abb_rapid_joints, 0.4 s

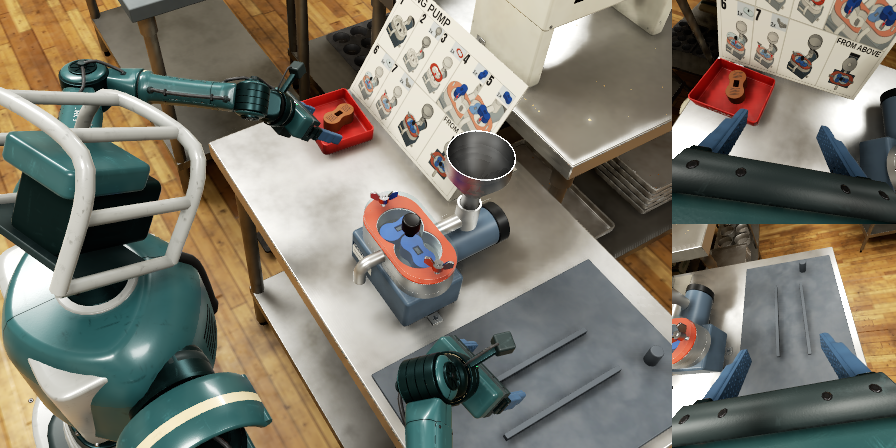R joints 76 77 -74 132 -127 68 57, 471 -285 219, 70 4 -71, 7 -100 1, 90. L joints 67 71 -74 109 46 -53 -127, 563 353 157, 73 2 -69, 4 -100 1, 90. Torso joints 385. Base. Camera 23 -556 1172, 33 52 -79, 85 -53 0
T_ROB_R: MoveAbsJ [76.5,77.0,-73.7,132.4,-126.6,67.7,56.7], vmax, fine, tool0;
T_ROB_R: g_MoveTo 89.8;
T_ROB_L: MoveAbsJ [67.4,70.9,-74.4,109.4,45.8,-53.3,-126.6], vmax, fine, tool0;
T_ROB_L: g_MoveTo 90.2;
Set_torso [385.0];
Set_base [0.0,0.0,0.0];

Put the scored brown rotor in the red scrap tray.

Stop;
